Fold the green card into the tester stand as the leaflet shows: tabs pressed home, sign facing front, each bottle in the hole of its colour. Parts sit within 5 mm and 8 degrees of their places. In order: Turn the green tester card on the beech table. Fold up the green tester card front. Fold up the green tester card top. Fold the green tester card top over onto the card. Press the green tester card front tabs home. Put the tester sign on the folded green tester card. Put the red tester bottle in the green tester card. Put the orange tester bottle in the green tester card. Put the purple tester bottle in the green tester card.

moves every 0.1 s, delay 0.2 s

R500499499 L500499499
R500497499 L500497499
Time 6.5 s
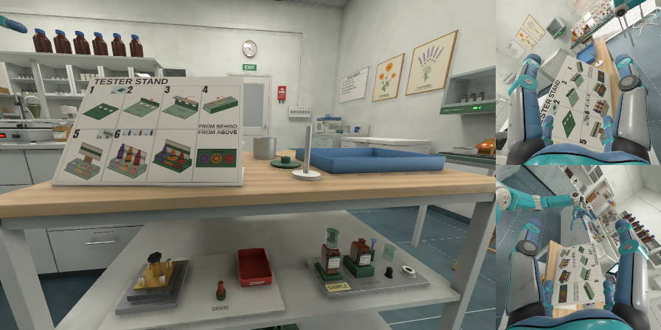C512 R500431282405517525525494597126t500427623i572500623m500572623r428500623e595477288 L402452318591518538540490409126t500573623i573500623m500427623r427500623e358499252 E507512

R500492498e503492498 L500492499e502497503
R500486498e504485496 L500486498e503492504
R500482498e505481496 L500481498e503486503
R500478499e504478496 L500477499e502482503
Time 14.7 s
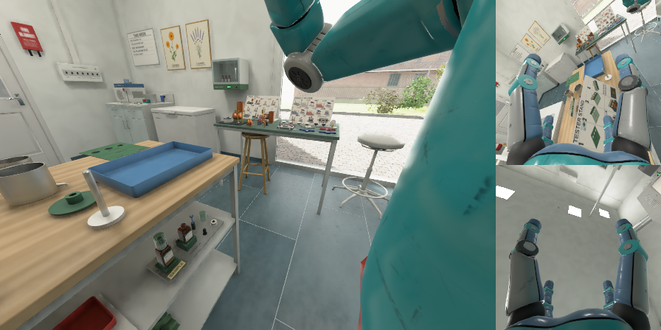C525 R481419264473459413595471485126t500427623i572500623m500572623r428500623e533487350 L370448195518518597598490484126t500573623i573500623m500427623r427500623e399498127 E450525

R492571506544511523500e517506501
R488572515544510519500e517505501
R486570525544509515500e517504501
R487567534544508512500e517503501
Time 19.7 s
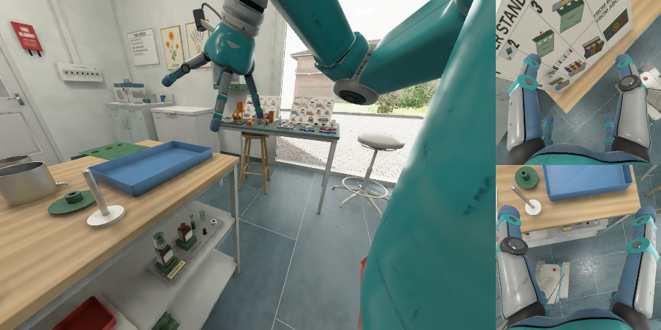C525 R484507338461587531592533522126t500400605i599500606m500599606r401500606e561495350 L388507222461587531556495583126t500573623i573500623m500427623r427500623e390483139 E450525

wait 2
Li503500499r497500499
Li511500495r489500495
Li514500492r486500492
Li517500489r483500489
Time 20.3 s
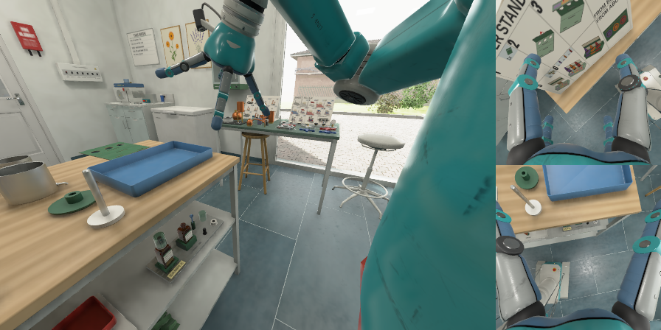C525 R484507338461587531592533522126t500396600i603500601m500603602r397500601e561495350 L388507222461587531556495583126t500573623i573500623m500427623r427500623e390483139 E450525

Li513500490r487500490
Li510500492r490500492
hold
Li503500498r497500498
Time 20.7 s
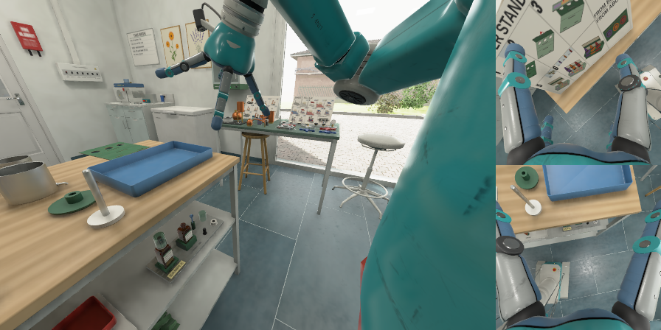C525 R484507338461587531592533522126t500396600i603500601m500603602r397500601e561495350 L388507222461587531556495583126t500573623i591500613m500427623r409500613e390483139 E450525

hold
E512501
E536503
E568505
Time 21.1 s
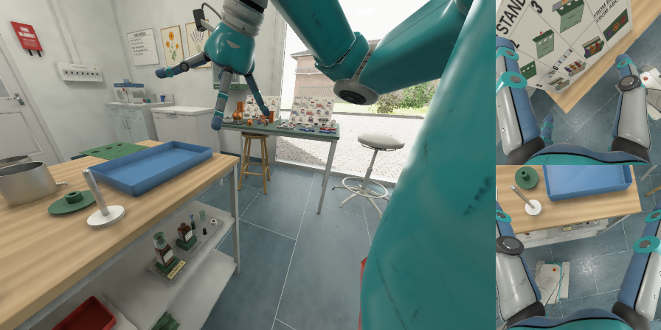C525 R484507338461587531592533522126t500396600i603500601m500603602r397500601e561495350 L388507222461587531556495583126t500573623i597500608m500427623r403500608e390483139 E450525

E600507
E626508
E645509
E653510
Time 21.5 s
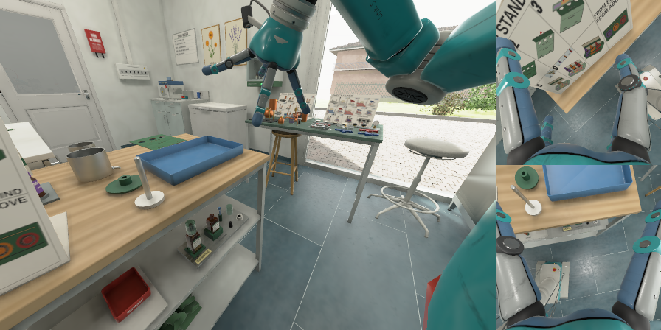C526 R510507339470587540594533500126t500396600i603500601m500603602r397500601e588494332 L390506248470587540573495568126t500573623i596500608m500427623r404500608e373482167 E464526

E652510
E641509
E620507
E591506
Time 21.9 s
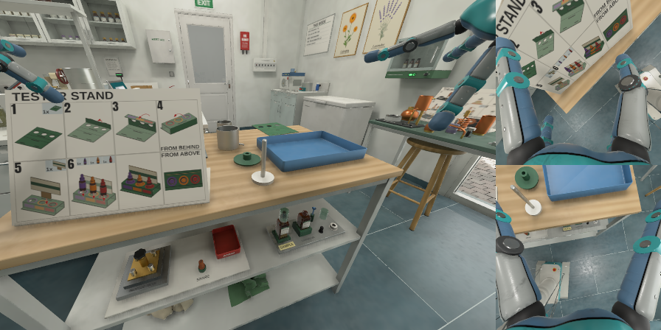C529 R581506305503587550571533437126t500396600i603500601m500603602r397500601e636493248 L432505316503587550600495503126t500573623i596500608m500427623r404500608e365481266 E505529

E556504
hold
hold
hold
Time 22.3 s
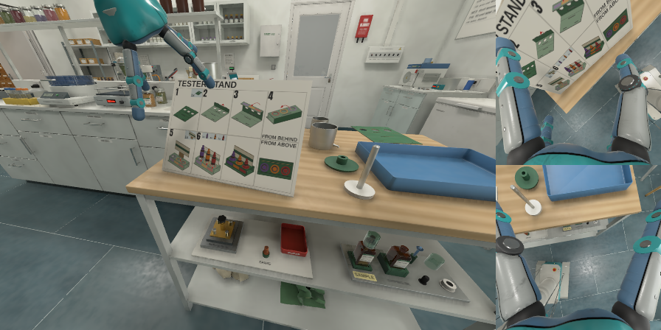C530 R604505269522587545542533416126t500396600i603500601m500603601r396500601e634493196 L470505335522587545594495465126t500573623i596500608m500427623r404500608e389480314 E527530

hold
hold
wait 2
B499500495
B498500486
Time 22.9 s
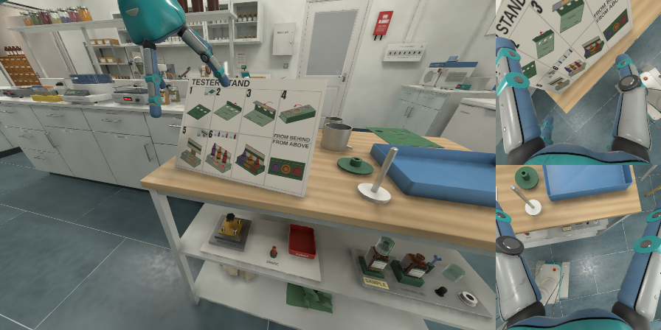C530 R605505267522587544540533415126t500396600i604500601m500603601r396500601e634493193 L472505336523587544593495463126t500573623i596500608m500427623r404500608e391480316 E528530

L499498499 B497500473
L500498499 B496499460
R500498498 B494498450
R501499499 L501499500 B493497440
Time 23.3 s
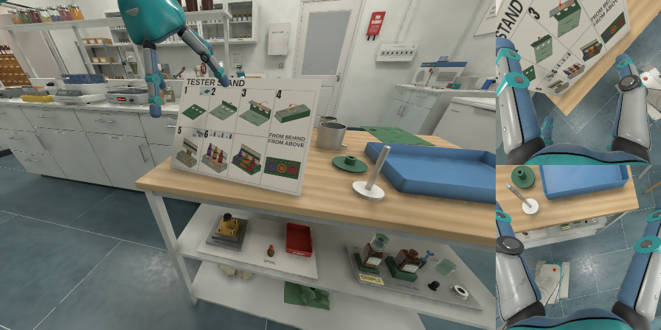C530 R605505267523587544540533415126t500396600i604500601m500603601r396500601e633493191 L472505336523587544593495463126t500573623i596500608m500427623r404500608e393480318 E528530

B493496431
R500499499 L501499499 B492494424
B491493419
R500499499 B491491414
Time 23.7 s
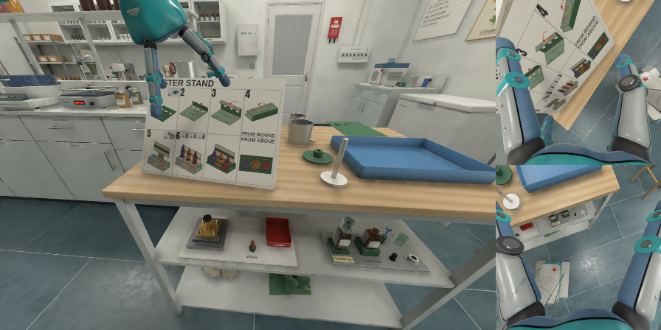C530 R605505267523587544540533415126t500396600i604500601m500603601r396500600e633493189 L472504336523587544593495463126t500573623i596500608m500427623r404500608e394481319 E528530

B491489411
R500499500500501500500 B492487410
B494485411
B495483420
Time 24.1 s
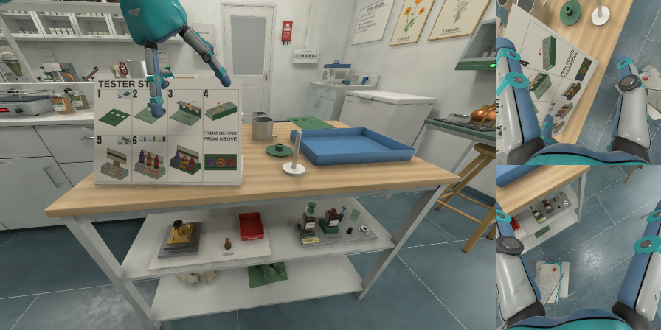C530 R605505266523587544540533415126t500396600i604500600m500604601r396500600e633493188 L472505336523587544593495463126t500573623i596500608m500427623r404500608e395481320 E528530

B495482432
B496480442
B497478454
B498477469
